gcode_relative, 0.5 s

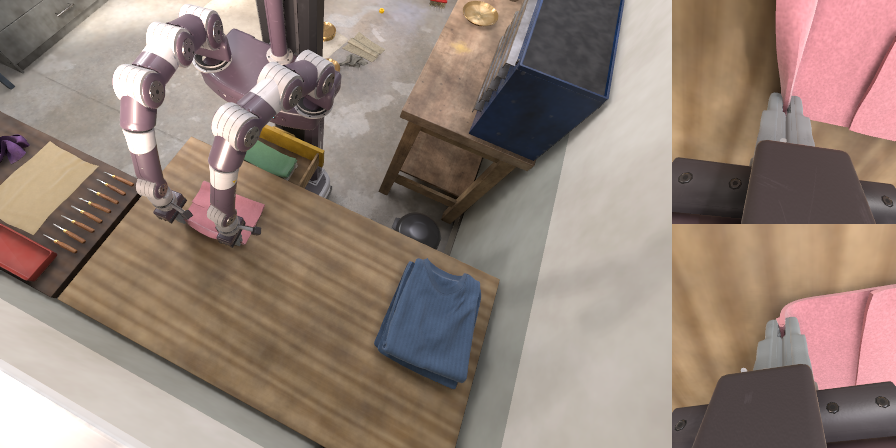R 540 -94 840, 4 1 -100, -100 -9 -4, 5. L 523 123 839, 5 -1 -100, -99 -11 -5, 5. Base. Camera 705 518 1884, -35 -10 -93, -43 90 7

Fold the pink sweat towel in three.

T1 G91 G1 X-50.3 Y-4.0 Z38.3 A2.7 B-14.6 C0.7 S4.3
T2 G91 G1 X-49.7 Y-2.0 Z37.3 A-2.2 B-15.0 C0.1 S4.3
